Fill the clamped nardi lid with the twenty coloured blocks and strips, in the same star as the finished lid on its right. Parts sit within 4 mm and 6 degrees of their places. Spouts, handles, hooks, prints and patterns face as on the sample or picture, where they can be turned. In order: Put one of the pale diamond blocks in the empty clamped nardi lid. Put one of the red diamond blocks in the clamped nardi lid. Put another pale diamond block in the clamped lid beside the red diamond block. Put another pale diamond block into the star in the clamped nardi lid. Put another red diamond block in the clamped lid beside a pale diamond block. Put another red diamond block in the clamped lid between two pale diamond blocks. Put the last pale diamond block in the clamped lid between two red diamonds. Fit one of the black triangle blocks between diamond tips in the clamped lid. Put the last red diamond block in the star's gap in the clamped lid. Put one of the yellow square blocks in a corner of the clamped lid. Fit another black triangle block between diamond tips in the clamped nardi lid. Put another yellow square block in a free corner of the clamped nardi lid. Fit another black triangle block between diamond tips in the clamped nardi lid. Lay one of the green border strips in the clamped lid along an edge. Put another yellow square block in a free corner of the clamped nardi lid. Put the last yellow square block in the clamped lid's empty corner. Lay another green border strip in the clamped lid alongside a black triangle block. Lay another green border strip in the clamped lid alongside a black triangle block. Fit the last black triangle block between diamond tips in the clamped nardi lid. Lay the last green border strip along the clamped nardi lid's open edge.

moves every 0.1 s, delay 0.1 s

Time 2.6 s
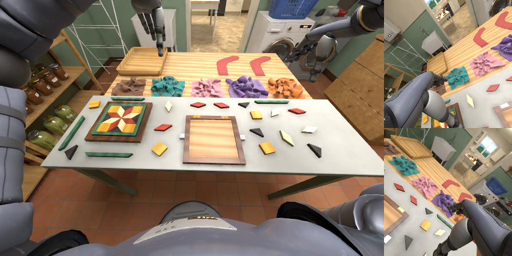C553 R585552347500600500490500599096t515488623i521606624m504606625r487607622l472604602e631551276 L476542366500600500510500401096t515512623i521394624m504394625r487393622l472396602e414527304

hold
Lm500502500
Li498500500m500519499r500511501l500502501
Li496500500m500544485r500542494l502524507
Li495500500m502556462r502564467l506554496
Lm502543456r503552448l507562468
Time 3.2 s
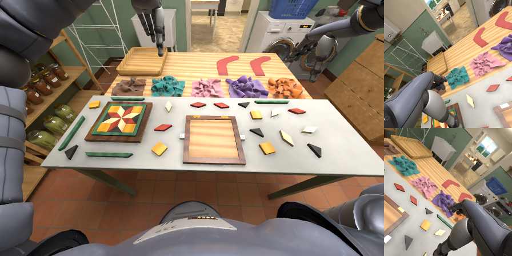C553 R585552347500600500490500599096t515488623i521606624m504606625r487607622l472604602e631551276 L476542366500600500510500401087t515512623i518395624m504426618r487421621l473409608e414527304

Li498500500m502519468r502525453l504539454
Lr501504475l502513465
Lm500501494l501500485
Lm500500495r500500498l501500497
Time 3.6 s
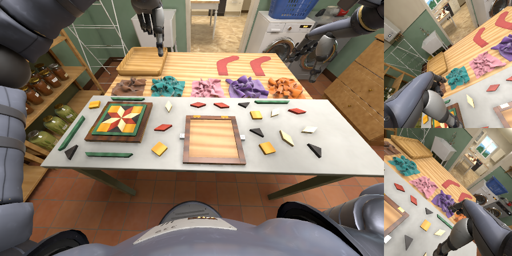C553 R585552347500600500490500599096t515488623i521606624m504606625r487607622l472604602e631551276 L476542366500600500510500401072t515512623i516395624m506456579r490460568l478461565e414527304

Rm500498500 Lr500500498l501500498
Ri498500500m500481499r500489501l500498501 Ll500500498
Ri496500500m500456485r500458494l502476507
Ri495500500m502444462r502436467l506446496 Ll500500498
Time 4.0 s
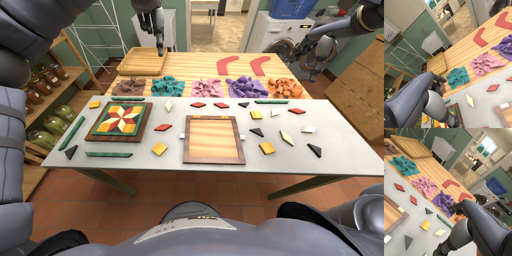C553 R585552347500600500490500599093t515488623i519606624m504585623r487592623l472599605e631551276 L476542366500600500510500401072t515512623i516395624m506456574r490460566l479461562e414527304

Rm502457456r503448447l507438468
Ri498500500m502481468r502476454l504461454
Rm501495486r501496475l502487462 Ll500500499
Rm500499493r500500493l500501483
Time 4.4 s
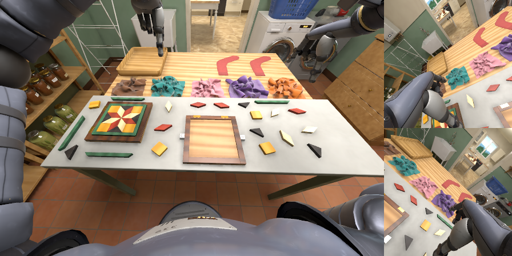C553 R585552347500600500490500599072t515488623i516604624m506544580r490540571l478538570e631551276 L476542366500600500510500401072t515512623i516395624m506456574r490460566l479461560e414527304

Rt500501500i499499500m500500495r500500496l501500495
R501503501t500509501i499491501l501500498
R503507502500499500500t500512501i500489501r500500499
R506514504500498500500t500514500i500485497l500500499
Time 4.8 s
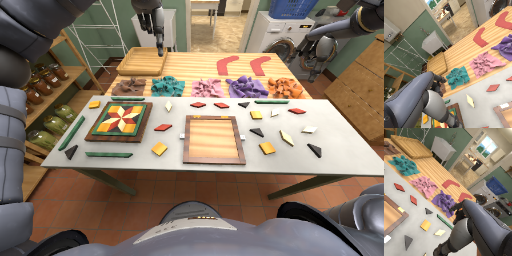C553 R585552347500600500489500599064t515493624i515599625m506544575r490540566l479539560e632551275 L476542366500600500510500401072t515512623i516395624m506456574r490460566l478461560e414527304

R509521506500498500500t500512494i500487490
R512528508500497500500t500513487i501485483
R515534510500496500500t500512484i501490486
R516537511500496500500t500506490i500497492
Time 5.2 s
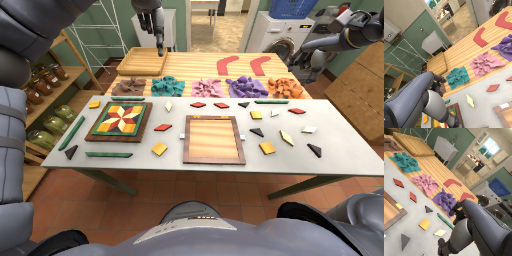C553 R591564351500600500485500599034t516512613i516578610m506544574r490540566l479539560e634553268 L476542366500600500510500401072t515512623i516395624m506456574r490460566l478461560e414527304

R516537512500496500500t500504495i499501500
R516537512501496500500t500503498i500498499m500500499r500500499l500500499
R516537511501496500500t500502498i500498500m501500500r500501500l501500500
R516537511500496500500t500501500m500500499
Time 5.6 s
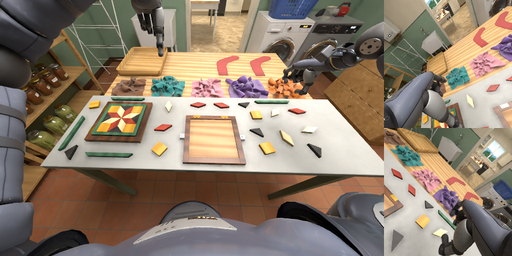C553 R597578355500600500479500598029t516516608i516577608m506544574r490540566l478539559e636553264 L476542366500600500510500401072t515512623i516395624m506456574r490460566l478461560e414527304

R515537511500496500500t500499500m500500501
R515538512500496500500t500500499
R516537512501496500500
R516537511501496500500
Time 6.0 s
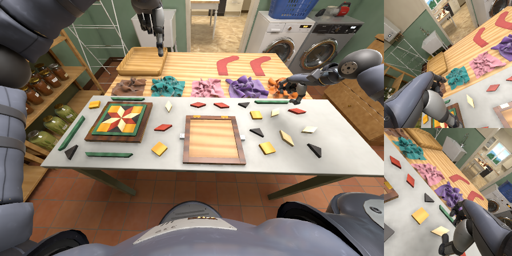C553 R603595360500600499473501596029t516517607i516577608m506544575r490541566l479539560e636554262 L476542366500600500510500401072t515512623i516395624m506456574r490460566l478461560e414527304

R516537511500496500500
R514535510500496500500
R513532510500497500500
R511525508500498500500
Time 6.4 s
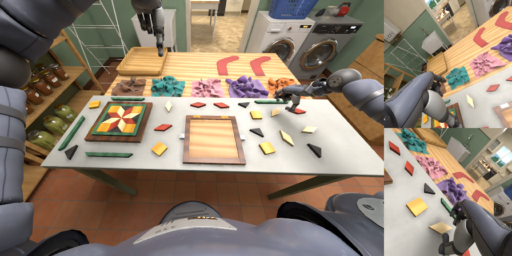C553 R611611365500600500467500594028t516517607i516577608m506544575r490541566l479539560e635559265 L476542366500600500510500401072t515512623i516395624m506456574r490460566l478461560e414527304

R508518505500498500500
R504510503
R501504501
hold
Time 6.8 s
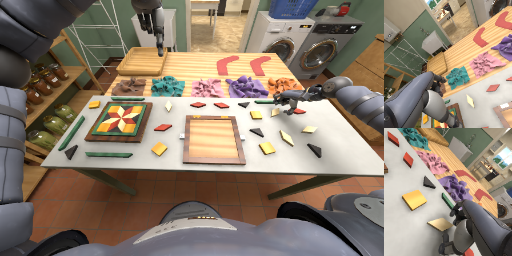C553 R613617367499600499465500594028t516517607i516577608m506544575r490541566l479539560e634561267 L476542366500600500510500401072t515512623i516395624m506456574r490460566l478461560e414527304

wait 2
R500500500 L500501500t500499500i500501500
R499504501501500500500 L502505501500499500500t500491501i500509501
R497508502 L505511502t500489501i500511501
R496510503 L509520504500498500500t500486500i499515497
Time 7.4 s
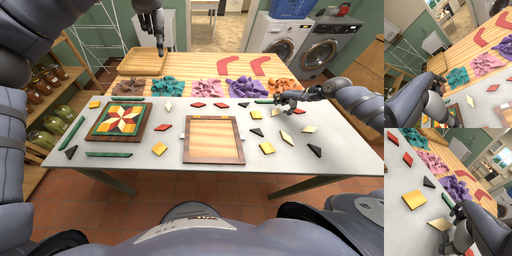C553 R613617367500600500466500594028t516517607i516577608m506544575r490541566l479539560e634562267 L476543366500600500511500401068t515510624i516398624m506456574r490460566l478461560e415527304

R497510503 L512528507500497500500t500488495i500514490
R498510502 L516536509500495500500t500487487i501515483
R499510501t501504500i501495500 L518540509500495500500t501488484i501510486
R500508500t501505500 L519543509500495500500t500492488i500503492
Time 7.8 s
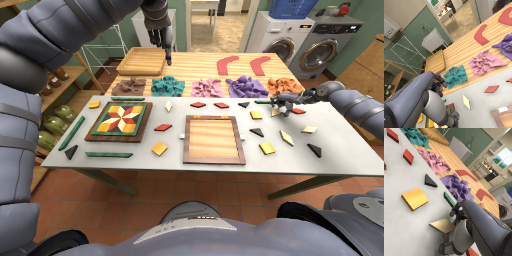C553 R611622368500600500466500594028t516517607i516576608m506544575r490541566l479539560e633564269 L482557369500600500516500401037t515490616i516421612m506456574r490460566l478461560e420534308

R500504500i501495500 L518543510500495500500t500495493i500502498e516518508
R500501500t501503500i501494500 L518543510500494500500t499497498i500502499m500500499e518516507
Rt500502500i500495500e501495499 L519543510501494500500t500498499i500501500m501500500
Ri500495500 L519544509501495500500m501500500
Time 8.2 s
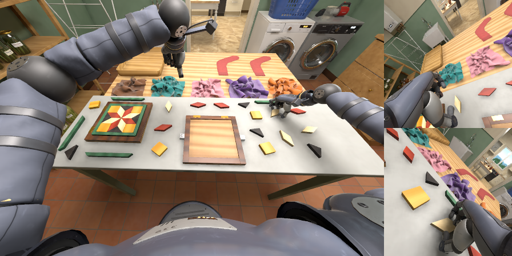C553 R611624368500600500466500594020t517522607i517570608m506544575r490541566l479539560e633564269 L489573373500600499523500403029t516483607i516423607m506456574r490460566l478461560e425540311

Rt500498499i500498499 L519543509500495500500m500500501
Rt500501499i501497498m500500498r500500499l500500499 L518543510500494500500
Rt500503499i501496498m500500497r500500497l500500497 L519543510501494499500m499500500
R500496500t500504499i501495498m500500497 L519543510501495499500
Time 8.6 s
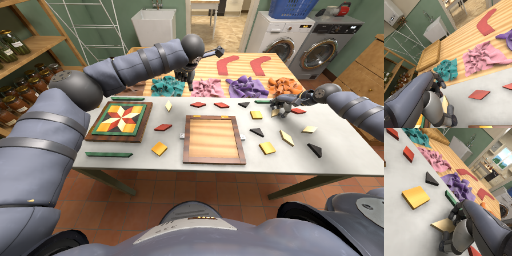C553 R612624368500600500466499594019t517521606i517567608m506544574r490541566l479539560e633563269 L497591377499600499531500405027t516482607i516423608m506456575r490460566l478461560e435549313

R499492499t500505499i501493498m500500497r500500497 L518542510500495500500e529519500
R497487499t500506498i501491497m500500497r500500497l501501497 L516539509500495500500e529517499
R493484497m500500497 L515534507501496500500e526514498
R485483493500502501500m500500497r500500497 L512526505501497500500e521514497
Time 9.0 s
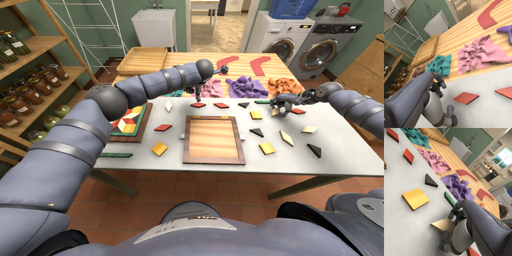C553 R611621368500600500466499594018t517523607i517567608m506544570r490540562l479539556e633562268 L505610381500600499538499408027t516482607i516423608m506456574r490460566l478461560e447558313

R476483489500503501500m500500497r500500497l500500498 L508517504501498500500e516508498
R466483485500504501500 L503509502e508505499
R460484482500504500500m500500497r500501497l500500498
R455490480500505501500
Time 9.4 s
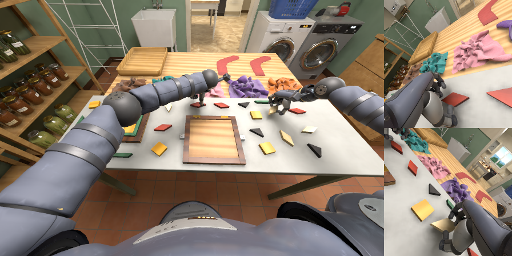C553 R601614364499600501469499595018t517523608i517567608m506544567r490540559l479540553e635559266 L509618383500600500541500409027t516482607i516423608m506456574r490460566l478461560e454562312

R453497479499505501500i501492497m500500497l500501498
R452500479499506501500
R452500479499506501500m500501498r499501499
R452500479500505502500
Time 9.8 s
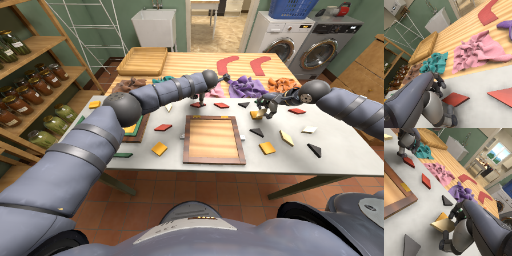C553 R582612355498600500477499597018t517523608i517567608m506544564r490541557l479541551e635559266 L509618383500600500541500409027t516482607i516423608m506456574r490460566l478461560e454562312

R452500479500505502500
R452500479499505501500
R452500479499506501500
R452500479499506501500 L500500500
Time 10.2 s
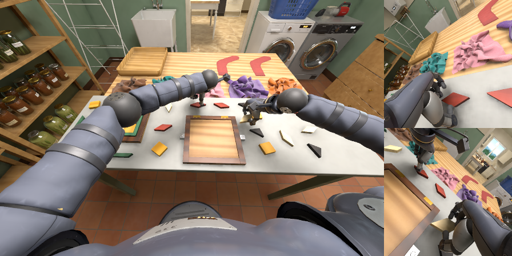C553 R561612347496600501484499599019t517523607i517567608m506545563r490542556l478541551e632565273 L509618383500600500541500409027t516482607i516423608m506456574r490460566l478461560e454562312

R452500479500505501500
R452500479500505501500
R452500479500505501500
R452500479499505501500e458524538
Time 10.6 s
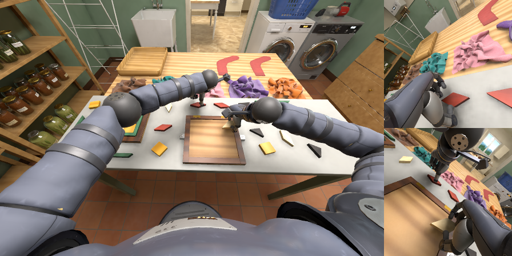C553 R538612337494600501493499600019t517523607i517568608m506545563r490542556l478541551e617579290 L509618383500600500541500409027t516482607i516423608m506456574r490460566l478461560e454562312

R452501479499505501500e453522537
R456504480500505501500e452523530
R461508482500504501500e455521522
R471509486500503500500e465516515
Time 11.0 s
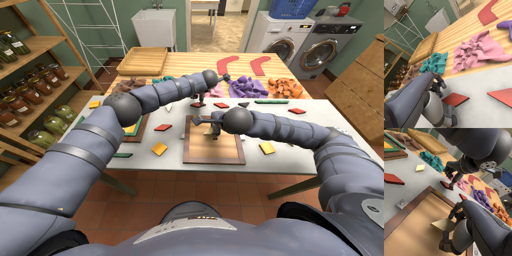C553 R521612329493600501500499600019t517523607i517568608m506545563r490542556l478541551e603586301 L509618383500600500541500409027t516482607i516423608m506456574r490460566l478461560e454562312

R480509491500502500500e476511508
R490506496e488506503
Re496502500
hold
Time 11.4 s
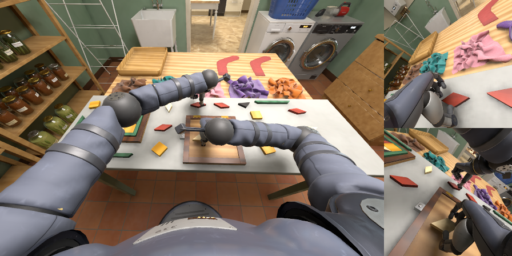C553 R512616325493600501503499600019t517523607i517568608m506545563r490542556l478541551e592591305 L509618383500600500541500409027t516482607i516423608m506456574r490460566l478461560e454562312

hold
R500502500499500499500
R500505500499500497500
R500507500
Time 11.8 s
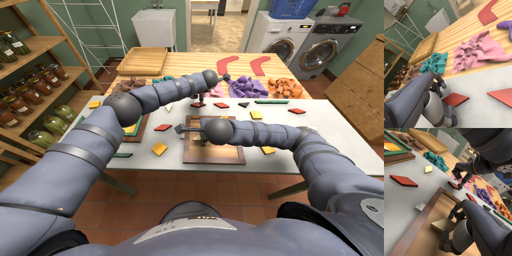C553 R512616325494600500504500600019t517523607i517568608m506545563r490542556l478541551e591591305 L509618383500600500541500409027t516482607i516423608m506456574r490460566l478461560e454562312

R501508500
R502508500t499505497r500501499l500501500 L500503499
R503506501 L501507499
R503504501 L501509499
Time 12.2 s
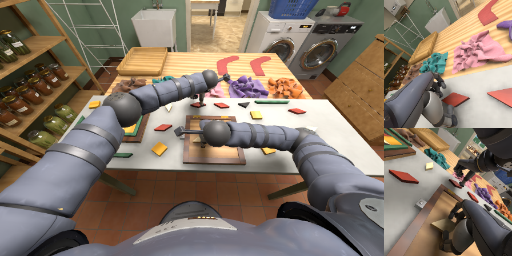C553 R512619325495600500503500600019t517523607i517568608m506545563r490542556l478541551e592592304 L509618383500600500541500409027t516482607i516423608m506456574r490460566l478461560e454563312

R503502501t499504498i501494498 L500508500
R502501500t500501499i501498499 L500509500
R500501500t500499500i500501500 L500510499t501496500i501504500
Rt500497500i500502500 L500508499t501495500i501505500
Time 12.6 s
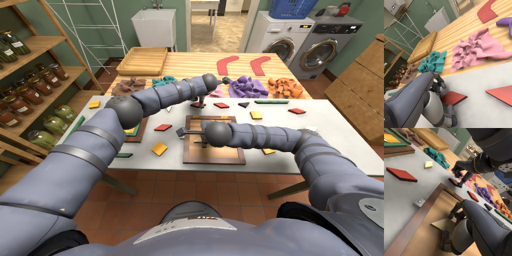C553 R513621325495600500503500600018t517523607i517568609m506545563r490543556l478542551e593592303 L509622383500600500541500409027t516482607i516423608m506456574r490460566l478461560e454565312

R501498500t500496501i499504500 L499504500
R507489500500502500500t500496500i499507500m500499503r500499502l500499502 Li500505500
R515481500500504500500t499499499i499505499m500499507r500497504l500499503 L500500500i500505500
R525484501500507499500t500500499m500498507r500498506l501497504e517488497 Li500505500
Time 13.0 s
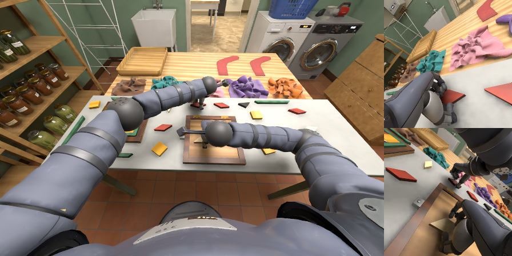C553 R514619325495600500504500600024t517519608i517572609m506545563r490543556l478542551e594592303 L509624383500600500541500409020t517477607i517429608m506456574r490460566l478461560e455566311

R535493501500510499500i500500499m500499507r500499504l500500504e526488489 Lt500504500i501505500
R545498501500512499500m500500505r500500502l501499505 Lt500500499i500501499
R552500501500513500500m500501504r500500502 Lt500496499i500502499m500500498r500499498l501499498
R555500501499514500500r500500502l501499503 L500496500t500495499i500502499m501500497r500500497
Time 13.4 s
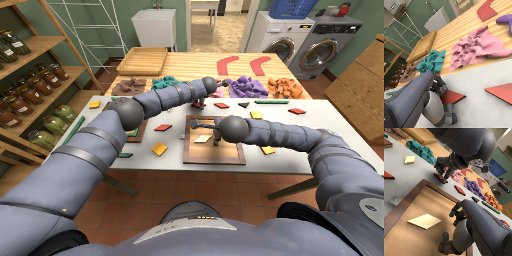C553 R529615326496600501518500598025t517519607i516574608m506543572r490540562l478540556e604587298 L509625383500600500541500409020t517479607i517433608m506456574r490460566l478461560e455566311

R555500501499515499500r500500502 L500492499t500495499i500504499r500500497l501500497
R555499502500515499500r500500502 L501487497t500495499i501506498m500500497r500500497l500500497
R555500501500515499500r500500502 L503485493500501500500t500495498i501507497m500500497r500500497
R555500501500515499500r500500502e531466463 L506483485500503500500t500494498i501508497m500500497r500500497l500500498
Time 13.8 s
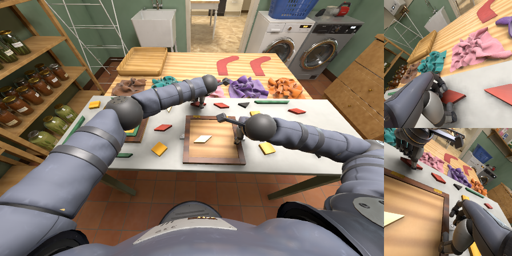C553 R552615326497600501538500592025t517519607i516574607m506544574r490540564l479539559e622579283 L509622382500600500541500409018t517477607i517432608m507456571r490460563l479461557e454565312

R555500501500514499500 L511483476500505499500m500500497r500500497l501499498e487490503
R554499501500514499500 L514483467500507499500
R554500501500515499500 L517485459500509499500m500500497r500499498l501499498
R555501502500515499500 L520490455500510499500
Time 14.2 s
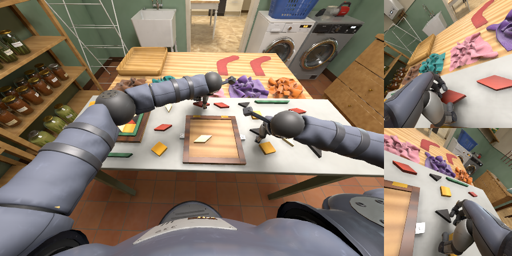C553 R576615327498600501557500582025t517519607i516574607m506544574r490540566l479539559e634564267 L514614373501600501535501406018t517477607i517432608m506456567r490460559l479460554e449561313

R554503502499514499500 L521496453500511498500t500493497m500500497r500499498l500500498
R550508502499513499500 L521500452499511498500e497501500
R544512501500512499500 L521501452499511499500e502499500
R534512500500509499500 L521500452500511499500m500499499r499499499l500499499
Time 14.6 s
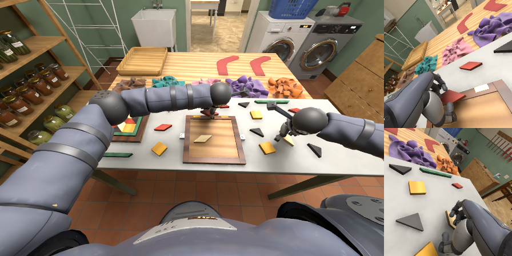C553 R599616328499600501573500568025t517519607i516574607m506544574r490540566l479539559e638551255 L522612353503600501520500402018t517477607i517432608m506456564r490459557l479460552e446561313

R523510500500506500500 L521501452500511498500
R511505500500503500500 L519505456499510498500
R503502500 L517509461499509499500m500499499r500498499
R500500500 L513511470500507499500
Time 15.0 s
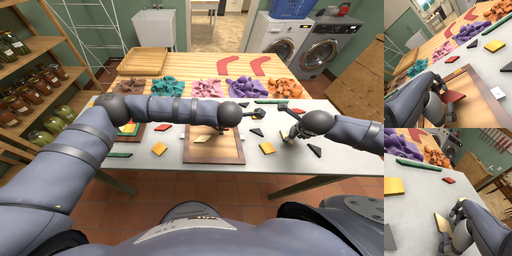C553 R609621328499600501579500561025t517519607i516574607m506544574r490540566l479539559e638547252 L531612333506600501504500400018t517477607i517432608m506455563r490458556l478459551e448563313

L509509480500504499500
L504505490499502500500
L501502497499501500500
L500500500
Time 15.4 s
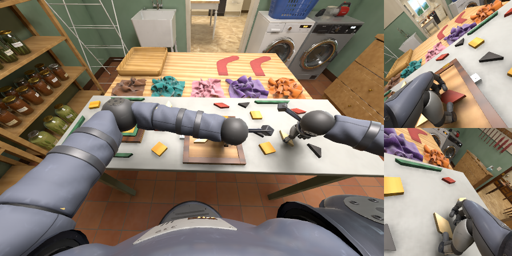C553 R609621328500600501579500561025t517519607i516574607m506544574r490540566l479539559e638547252 L535616324507600500497500400018t517477607i517432608m506455562r490457556l478459551e451567312

hold
R500500500 L500500500
R499503500 L500502501
R498506501 L499504501501500500500
R498507501 L499506501e500510498
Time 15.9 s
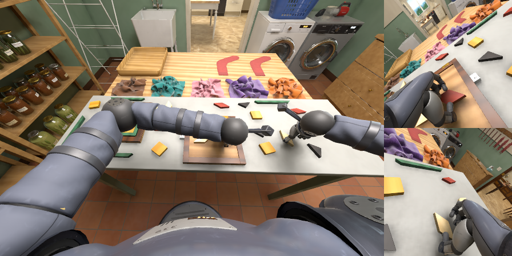C553 R609621328500600501579500561025t517519607i516574607m506544574r490540566l479539559e638548252 L535617324507600500497500400018t517477607i517432608m506455562r490457556l478459551e451567312

R499506500t500504499i501496500 L500508501e500514497
R500504500i501495500 L499508501e499512497
R500502500t500504500 L497506501e497505499
Rt500504500i500495500 L496504501
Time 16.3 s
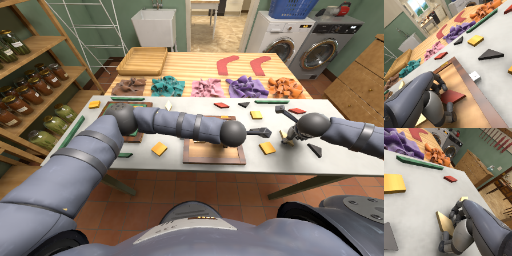C553 R609624328500600501579500561021t517522606i517571607m506544574r490540566l479539559e638549253 L535619324507600500497501400018t517477607i517432608m506455562r490457556l478459551e451571311

Ri500495500 L496502501t500495498i501506498
Rt500498500i500499500 L498501501t500498499i500502499
Rt500501499i500498499m500500499r500500499l500500499 Lt500501500i500499500
R500497500t500504498i501496498m500500497r500500497l500500497 Lt500503500i500498500
